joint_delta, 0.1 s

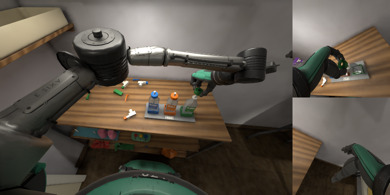R joints 68 88 -40 97 80 -76 18, 489 -498 351, 0 0 -100, 99 -17 0, 96, tips 15 -12 123, 21 106 124, 4 106 125, -13 107 122, -28 104 102. L joints 100 -14 -94 76 59 -95 104, 451 -194 217, 0 0 -100, -97 -26 0, 28, tips 16 -24 124, 25 -67 126, 7 -68 125, -10 -42 56, -22 -42 51. Torso joints 260. Base. Camera 126 9 548, 62 8 -78, 11 -99 -1

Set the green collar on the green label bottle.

R503499502499500496499500t500500500 L468500502500467498501485t503478494i497512497m500510497r500499500l501501501 T498 B500500500
